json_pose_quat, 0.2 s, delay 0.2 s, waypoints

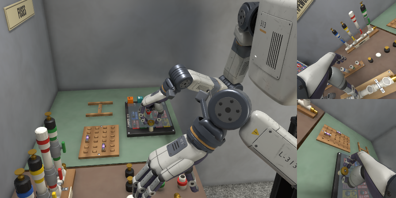R 441 -205 60, 1 0 -100, 93 -35 0, 30, tips 12 25 124, 24 69 125, 5 71 125, -10 42 57, -22 41 52. L 471 298 204, 0 1 -100, -100 0 0, 96, tips 15 12 123, 21 -106 124, 4 -106 125, -13 -107 122, -28 -104 102. Base. Camera 557 707 629, -10 -88 -46, -99 11 0
{"right": {"position": [0.441, -0.205, 0.060], "rotation": [0.001, 0.823, 0.568, 0.002], "gripper": 0.030, "thumb": [0.012, 0.025, 0.124], "index": [0.024, 0.069, 0.125], "middle": [0.005, 0.071, 0.125], "ring": [-0.010, 0.042, 0.057], "little": [-0.022, 0.041, 0.052]}, "left": {"position": [0.471, 0.298, 0.204], "rotation": [0.003, -0.707, 0.707, 0.003], "gripper": 0.096, "thumb": [0.015, 0.012, 0.123], "index": [0.021, -0.106, 0.124], "middle": [0.004, -0.106, 0.125], "ring": [-0.013, -0.107, 0.122], "little": [-0.028, -0.104, 0.102]}, "base": [0.000, 0.000, 0.000]}

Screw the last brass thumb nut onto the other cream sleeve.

{"right": {"position": [0.441, -0.205, 0.066], "rotation": [0.001, 0.823, 0.569, 0.002], "gripper": 0.037, "thumb": [0.015, 0.021, 0.125], "index": [0.024, 0.072, 0.125], "middle": [0.006, 0.072, 0.125], "ring": [-0.010, 0.040, 0.064], "little": [-0.021, 0.039, 0.058]}, "left": {"position": [0.471, 0.297, 0.203], "rotation": [0.000, -0.707, 0.707, 0.000]}, "base": [0.000, 0.000, -0.001]}
